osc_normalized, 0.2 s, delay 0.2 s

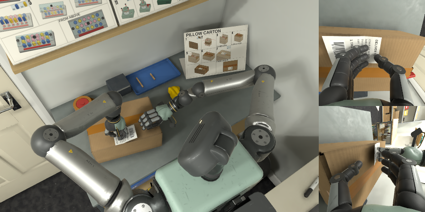R 451 24 194, 5 88 -47, 2 47 88, 46, tips 0 -33 145, 23 31 147, 0 31 147, -23 31 147. L 489 166 169, 1 4 -100, 22 98 4, 13, tips 0 14 145, 23 -17 147, 0 -16 147, -23 -15 147. Camera -100 259 1258, 49 -27 -83, -48 -88 1

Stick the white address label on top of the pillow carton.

[0.001, -0.013, -0.037, 0.000, 0.000, -0.001, 0.20, 0.000, 0.000, 0.000, 0.000, 0.000, 0.000, 0.000, 0.000, 0.000, 0.000, 0.000, 0.000, 0.000, -0.002, 0.000, 0.000, 0.000, -0.001, 0.84, 0.000, 0.000, 0.000, 0.000, 0.000, 0.000, 0.000, 0.008, -0.006, 0.000, 0.008, -0.007]
